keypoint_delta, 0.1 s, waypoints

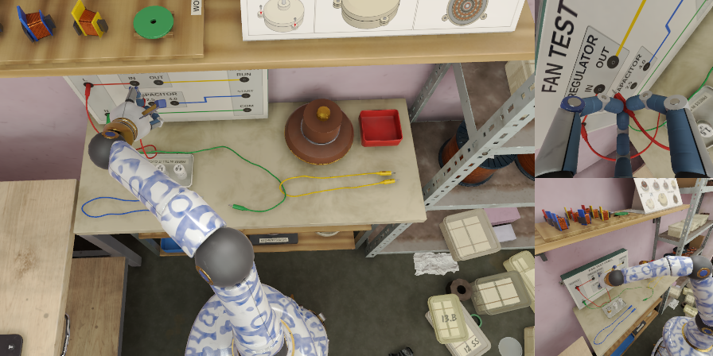R -309 919 548, 0 64 77, 2 77 -64, 8, tips 0 -10 130, 12 5 133, -12 5 133. Base. Camera 1129, 0 93 36, 100 1 0

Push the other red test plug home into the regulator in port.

R479506513492505495493493505t500501500i487496491m513496491 B500500500
